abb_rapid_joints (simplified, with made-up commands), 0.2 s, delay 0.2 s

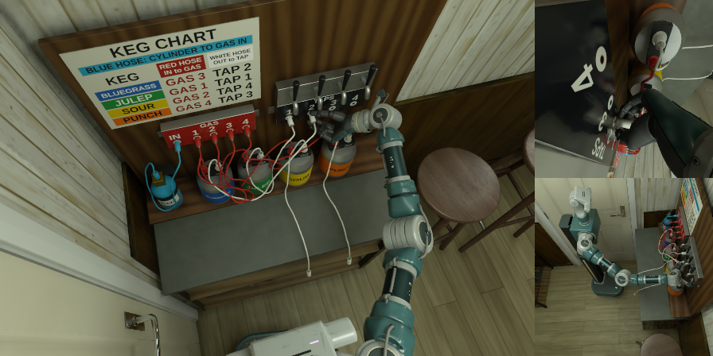R joints 69 32 -41 46 -82 78 -59, 754 -170 1121, 45 89 1, -7 5 -100, 19, tips 13 29 124, 24 62 124, 6 63 125, -10 43 56, -22 42 51. Torso joints 759. Base. Camera 129 40 2057, 42 -5 -91, -11 -99 0
MoveAbsJ [69.4,31.7,-40.5,45.9,-81.7,78.2,-58.9], v10, fine, tool0;
g_MoveTo 18.7;
Set_thumb [12.6,28.6,123.9];
Set_index [23.5,61.7,124.3];
Set_middle [5.5,62.7,125.3];
Set_ring [-9.8,42.8,56.2];
Set_little [-21.9,41.5,51.4];
Set_torso [759.3];
Set_base [0.0,0.0,0.0];

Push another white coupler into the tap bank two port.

MoveAbsJ [69.2,32.7,-41.0,48.1,-81.9,78.7,-55.3], v50, fine, tool0;
g_MoveTo 20.0;
Set_thumb [12.8,29.6,124.0];
Set_index [24.5,66.7,125.3];
Set_middle [5.3,63.1,125.3];
Set_ring [-9.9,42.2,55.6];
Set_little [-21.2,40.7,52.2];
Set_base [-0.3,0.0,0.0];
